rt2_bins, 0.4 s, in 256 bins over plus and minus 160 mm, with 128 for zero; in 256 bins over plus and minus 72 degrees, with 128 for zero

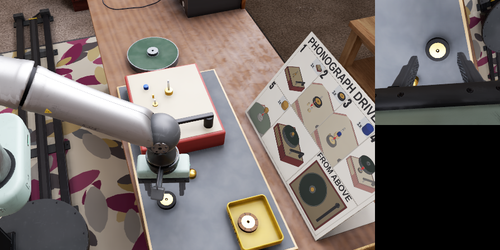R 500 -244 864, 0 0 -100, -97 25 0, 64. Base. Camera 433 -662 1628, 17 61 -78, 96 -28 0

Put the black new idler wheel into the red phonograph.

0 127 127 103 128 128 128 106 128 128 128
